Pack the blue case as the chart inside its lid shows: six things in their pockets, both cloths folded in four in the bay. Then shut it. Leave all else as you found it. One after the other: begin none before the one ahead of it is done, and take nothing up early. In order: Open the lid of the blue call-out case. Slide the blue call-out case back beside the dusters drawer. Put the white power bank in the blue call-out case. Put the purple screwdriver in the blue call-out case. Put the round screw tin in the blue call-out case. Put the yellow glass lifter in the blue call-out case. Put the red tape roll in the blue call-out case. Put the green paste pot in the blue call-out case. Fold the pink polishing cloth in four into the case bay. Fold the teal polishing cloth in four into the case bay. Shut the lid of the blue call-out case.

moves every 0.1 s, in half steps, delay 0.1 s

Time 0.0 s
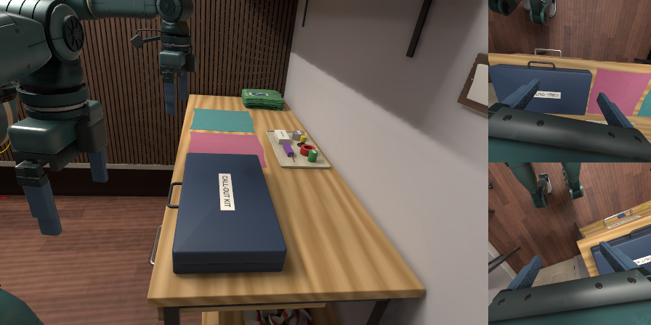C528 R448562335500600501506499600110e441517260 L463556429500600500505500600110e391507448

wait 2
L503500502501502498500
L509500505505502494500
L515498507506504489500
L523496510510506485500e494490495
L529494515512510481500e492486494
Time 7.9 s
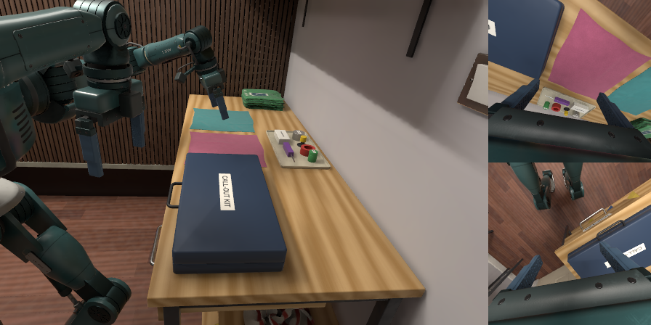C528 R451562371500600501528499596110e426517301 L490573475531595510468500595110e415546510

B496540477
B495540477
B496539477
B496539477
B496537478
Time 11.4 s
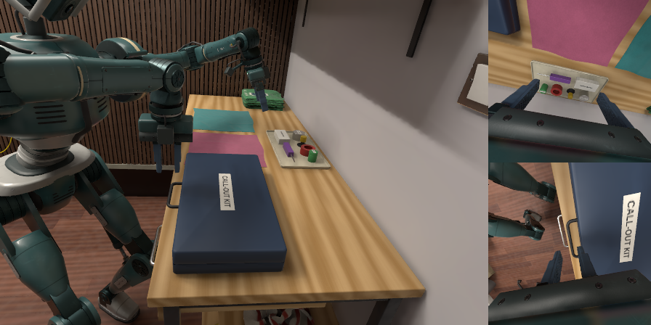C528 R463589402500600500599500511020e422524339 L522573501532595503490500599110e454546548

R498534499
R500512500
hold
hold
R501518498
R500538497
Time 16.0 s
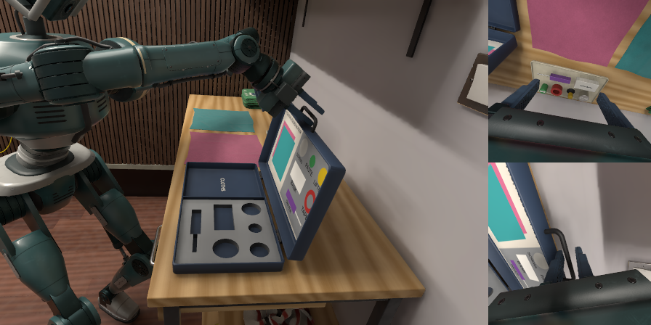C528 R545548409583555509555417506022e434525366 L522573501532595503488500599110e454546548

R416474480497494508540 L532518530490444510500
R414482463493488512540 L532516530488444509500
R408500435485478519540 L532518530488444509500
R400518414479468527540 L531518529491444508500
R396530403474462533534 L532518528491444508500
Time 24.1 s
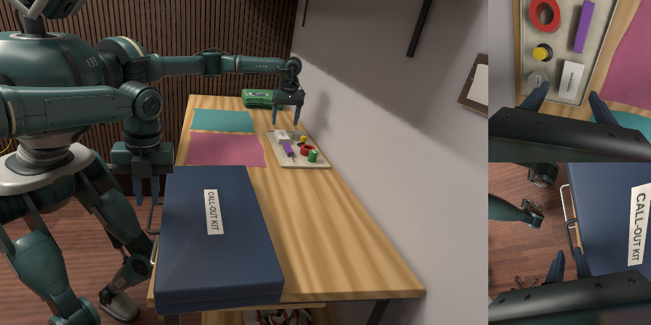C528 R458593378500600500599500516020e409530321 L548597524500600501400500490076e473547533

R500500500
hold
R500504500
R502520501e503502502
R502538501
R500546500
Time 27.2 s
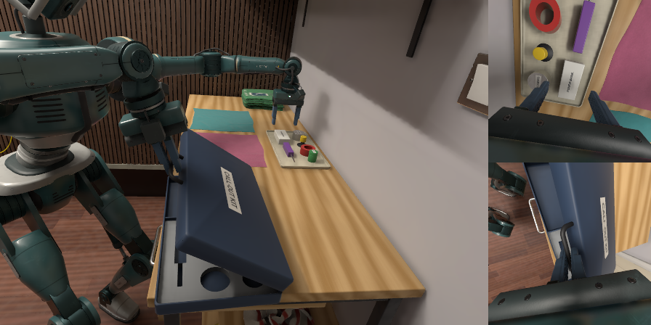C528 R472573381531595506593468516007e405522321 L548597524500600501400500490076e473547533

R565436511503502477500
R586428514504502472500
R596432514505502471500
R600442515505502471500
R604452516505502471500
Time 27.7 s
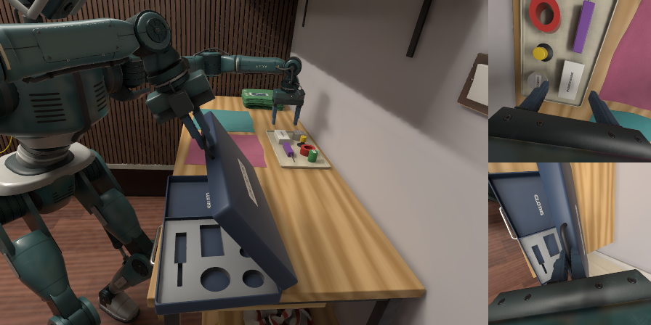C528 R493556384552585509584448514008e411519328 L547597524500600501400500490076e473547533

R609462517505502471500e537500540
R610472518505502471500e541506542
R613482518505500471500e542516543
R610492518505500471500
R600502515505500474500
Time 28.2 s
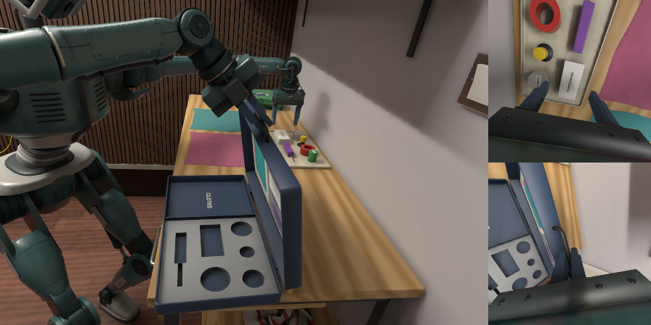C528 R522548389571569512568428511008e422521339 L547597524500600501400500490076e473547533

R588510514505500478500
R573516511504500482500
R557518509501502486510
R532514505502500491509
hold
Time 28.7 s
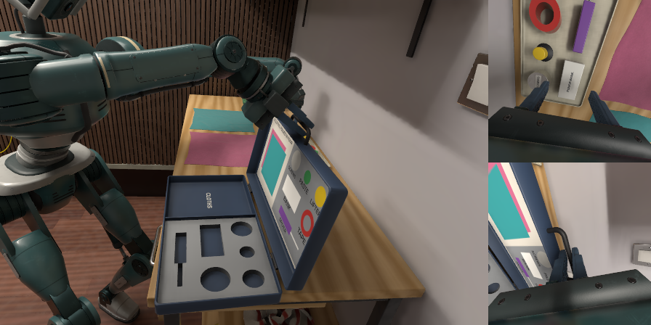C528 R539549392581557514556418509016e429528348 L548597524500600501400500490076e473547533

hold
R496506499
R484498498
R471488495
R459476493
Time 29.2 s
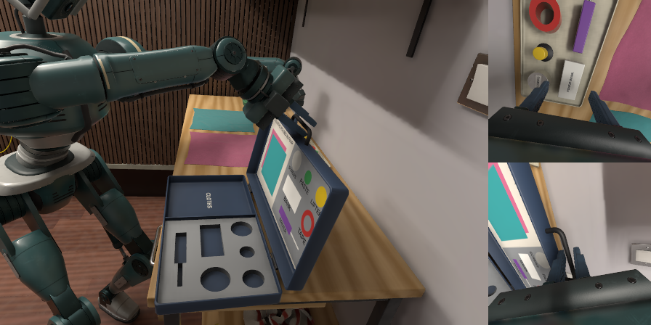C528 R536548392581557514556418509017e427527346 L548597524500600501400500490076e473547533

R452468493
R443460491
R443462491
R464474494
R488494499499500502500
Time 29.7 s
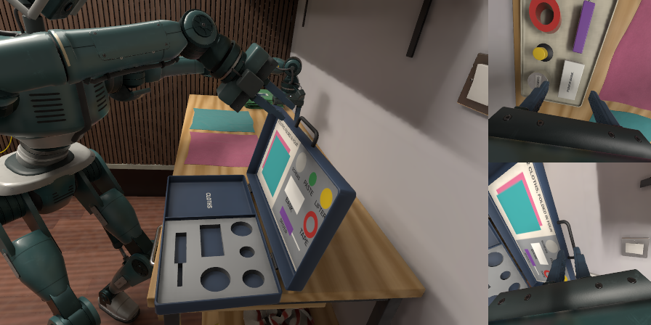C528 R524539389581557514556418509017e420521337 L547597524500600501400500490076e473547533

R500502500
hold
R498504493503506502507
R490526467514522511500
R480548441524538519500
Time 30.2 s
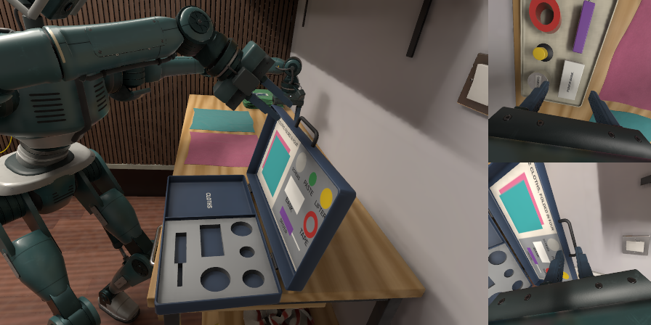C528 R523541387580560511560420502024e419521336 L548597524500600500400500490076e473547533

R474562426529546525500
R473562428529548525500
R473562431529548525500
R472562429529548525500
R472560429530548526500
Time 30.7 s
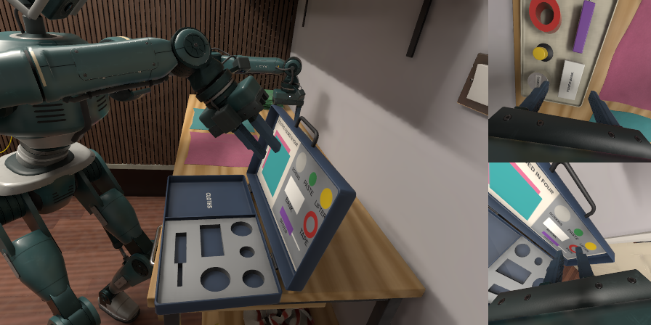C528 R516558368566575497566440455024e416525330 L548597524500600501400500490076e473547533

R472560432530548526500e490514484
R471560434529546525500
R472560432529546525500
R471560434529546525500
R471558434529548525500
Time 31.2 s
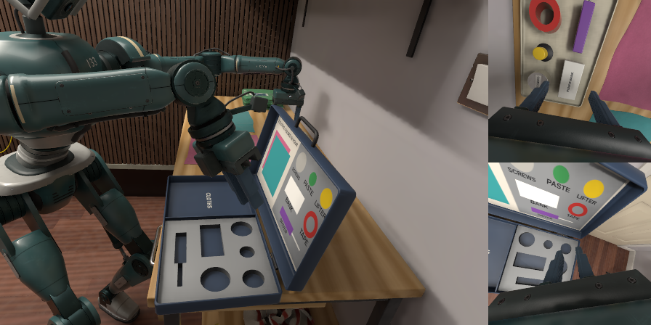C528 R509574350545589496549472417024e414531325 L548597524500600501400500490076e473547533

R471558436529548525500
R476558440529544525500
R483560451524538521500
R494562465516528515500
R508564483508514509500
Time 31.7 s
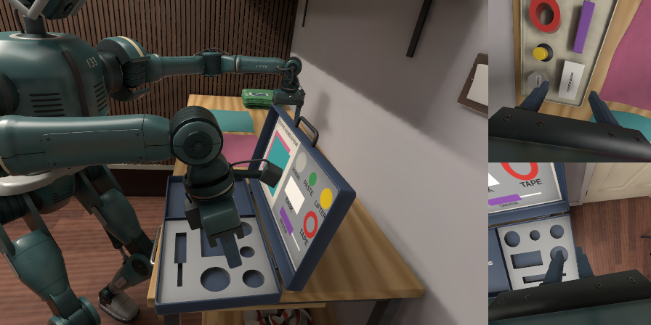C528 R504589336527596504518499402024e414539324 L548597524500600501400500490076e473547533

R517558495
R513536500
hold
hold
hold
hold
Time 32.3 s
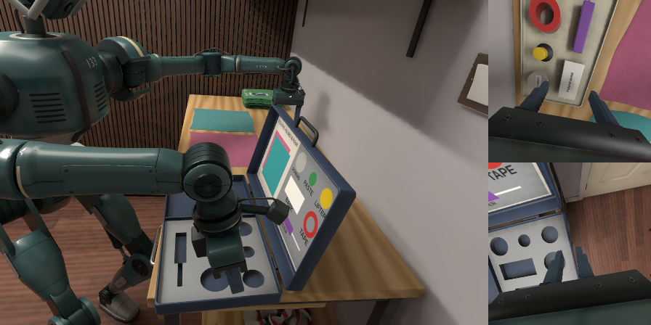C528 R506597335525597505516500401024e417543327 L548597524500600501400500490076e473547533

R502518501
R502534501
R502542501
R500538500
R500534500
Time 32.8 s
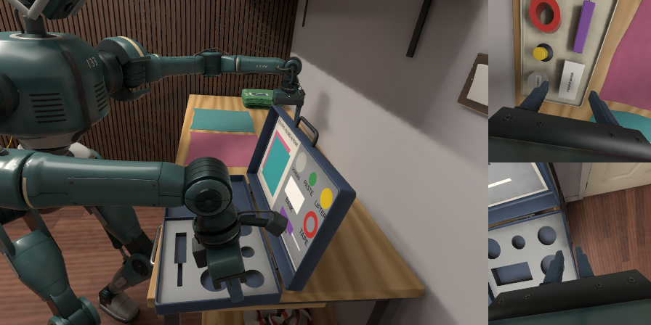C528 R506605335525597505517500401024e417547327 L548597524500600501400500490076e473547533

R500530500
R500518500
hold
hold
R500500500500502500476
